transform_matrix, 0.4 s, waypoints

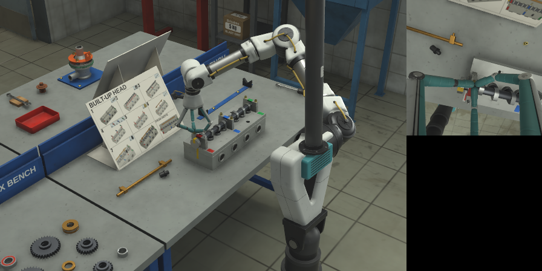R 623 -111 121, -1 0 -100, -17 -99 0, 4, tips 0 -7 166, 7 5 166, -8 5 167. Base. Camera -750 1268 1388, 58 -61 -54, -73 -69 -2
matrix: 0.985 -0.172 -0.005 0.623 -0.172 -0.985 -0.003 -0.111 -0.005 0.003 -1.000 0.121; gripper: 0.004; thumb: 0.000 -0.007 0.166; index: 0.007 0.005 0.166; middle: -0.008 0.005 0.167
base: 0.000 0.000 0.000

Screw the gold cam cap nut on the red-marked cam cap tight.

matrix: 0.982 0.191 -0.004 0.623 0.191 -0.982 -0.003 -0.111 -0.005 0.002 -1.000 0.119; gripper: 0.007; thumb: 0.000 -0.009 0.166; index: 0.009 0.006 0.166; middle: -0.010 0.006 0.167
